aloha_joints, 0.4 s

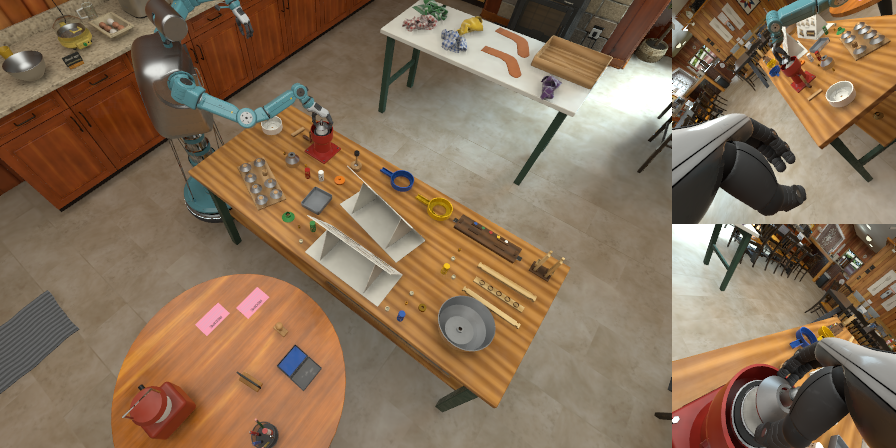R joints 65 35 -32 62 20 -82 46, 655 -446 190, 0 0 -100, 75 -66 0, 59, tips 15 10 124, 24 84 125, 6 85 126. L joints 103 66 -79 104 110 -71 -22, 475 262 336, 0 0 -100, -50 87 0, 28, tips 15 -26 124, 24 -68 125, 6 -68 125. Torso joints 315. Base. Camera 150 -1823 1527, 21 49 -84, 92 -39 0
[1.790, 1.155, -1.374, 1.810, 1.919, -1.238, -0.378, 0.29, 0.015, -0.026, 0.124, 0.024, -0.068, 0.125, 0.006, -0.068, 0.125, 1.138, 0.607, -0.557, 1.085, 0.354, -1.424, 0.806, 0.62, 0.015, 0.010, 0.124, 0.024, 0.084, 0.125, 0.006, 0.085, 0.126, 0.315, 0.000, 0.000, 0.000]

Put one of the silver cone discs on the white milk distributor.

[1.790, 1.155, -1.374, 1.810, 1.919, -1.238, -0.378, 0.29, 0.015, -0.026, 0.125, 0.024, -0.068, 0.125, 0.007, -0.068, 0.126, 1.105, 0.602, -0.556, 1.077, 0.345, -1.388, 0.820, 0.58, 0.015, 0.012, 0.124, 0.024, 0.084, 0.125, 0.006, 0.083, 0.125, 0.315, 0.000, 0.000, 0.000]
